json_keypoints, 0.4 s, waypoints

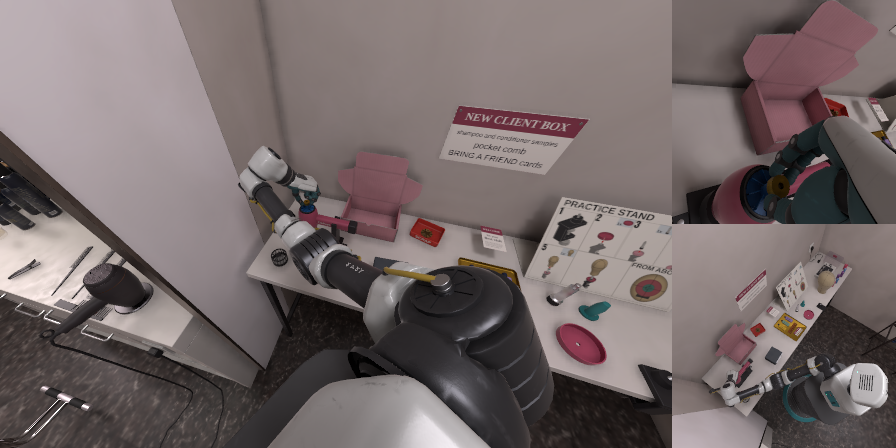R 552 -415 207, 0 0 -100, -29 -96 0, 16, tips 16 31 125, 24 61 126, 6 62 125, -10 43 56, -22 42 51. Base. Head -45 47. Camera 50 -61 738, 48 -48 -73, -71 -71 0
{"arm": {"points": [551.7, -415.1, 327.3, 556.7, -397.9, 207.4, 546.6, -431.9, 207.3], "thumb": [16.0, 30.8, 124.6], "index": [23.8, 61.2, 125.6], "middle": [5.9, 61.6, 125.1], "ring": [-9.9, 43.1, 55.7], "little": [-21.9, 42.1, 50.6]}, "base": [0.0, 0.0, 0.000], "head": [-0.788, 0.817]}

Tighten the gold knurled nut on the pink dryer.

{"arm": {"points": [550.6, -415.5, 326.9, 541.1, -393.2, 206.9, 561.1, -437.3, 206.9], "thumb": [15.6, 25.3, 124.7], "index": [23.6, 68.8, 125.7], "middle": [5.9, 68.5, 125.0], "ring": [-9.9, 41.5, 59.7], "little": [-21.5, 40.6, 53.6]}, "head": [-0.785, 0.814]}
